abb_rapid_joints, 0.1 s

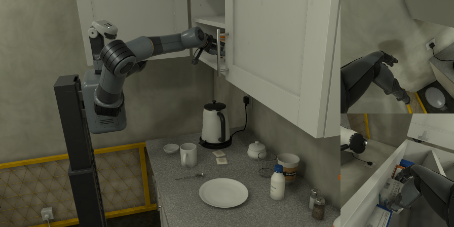R joints -15 136 43 117 121 -16 -57, 596 -128 530, 91 -1 -41, 0 100 -1, 72, tips 17 3 124, 28 91 125, 6 93 125, -17 93 121. L joints 58 72 -9 91 70 -101 19, 598 419 471, 0 0 -100, -100 0 0, 96, tips 17 13 122, 29 -106 124, 6 -107 125, -18 -107 121. Torso joints 767. Camera 112 -1412 783, 16 92 -36, 98 -19 -7
T_ROB_R: MoveAbsJ [-14.9,135.6,42.7,117.0,121.4,-16.0,-57.3], vmax, fine, tool0;
T_ROB_R: g_MoveTo 72.4;
T_ROB_R: Set_thumb [17.2,3.2,123.9];
T_ROB_R: Set_index [27.6,91.3,124.9];
T_ROB_R: Set_middle [5.6,92.8,124.6];
T_ROB_R: Set_ring [-16.8,93.4,121.1];
T_ROB_L: MoveAbsJ [57.6,71.5,-8.8,90.8,69.7,-100.8,19.3], vmax, fine, tool0;
T_ROB_L: g_MoveTo 96.0;
T_ROB_L: Set_thumb [16.8,12.6,122.0];
T_ROB_L: Set_index [29.1,-105.9,123.5];
T_ROB_L: Set_middle [5.6,-106.9,124.6];
T_ROB_L: Set_ring [-18.0,-107.0,121.0];
Set_torso [766.7];

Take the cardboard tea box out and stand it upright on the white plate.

T_ROB_R: MoveAbsJ [-18.1,136.4,45.0,114.8,122.7,-16.0,-59.3], vmax, fine, tool0;
T_ROB_R: g_MoveTo 73.9;
T_ROB_R: Set_thumb [17.2,0.2,123.9];
T_ROB_R: Set_index [27.6,92.3,124.9];
T_ROB_R: Set_middle [5.6,93.8,124.6];
T_ROB_R: Set_ring [-16.6,93.0,121.2];
T_ROB_L: MoveAbsJ [57.5,71.6,-8.8,90.9,69.8,-100.8,19.3], vmax, fine, tool0;
